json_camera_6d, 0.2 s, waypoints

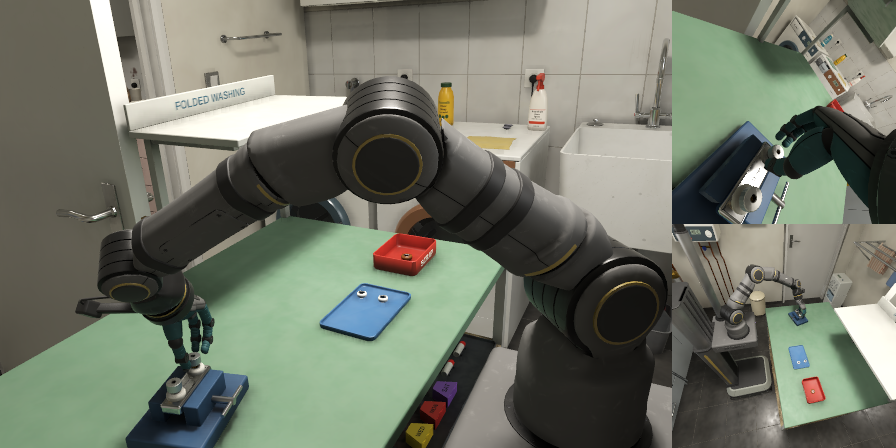R -199 180 743, 6 93 36, 22 -37 90, 28, tips 13 19 105, 19 59 105, 5 59 105. Base. Camera 512, -6 -93 -36
{"arm": {"position": [-0.199, 0.180, 0.743], "rotation": [-0.974, -0.027, 0.225, 0.219, -0.367, 0.904], "gripper": 0.028, "thumb": [0.013, 0.019, 0.105], "index": [0.019, 0.059, 0.105], "middle": [0.005, 0.059, 0.105]}, "base": [0.000, 0.000, 0.000]}

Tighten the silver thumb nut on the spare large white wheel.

{"arm": {"position": [-0.198, 0.181, 0.741], "rotation": [-0.716, 0.295, -0.632, -0.695, -0.218, 0.685], "gripper": 0.027, "thumb": [0.013, 0.019, 0.105], "index": [0.020, 0.059, 0.105], "middle": [0.006, 0.059, 0.105]}, "base": [0.000, 0.000, -0.001]}
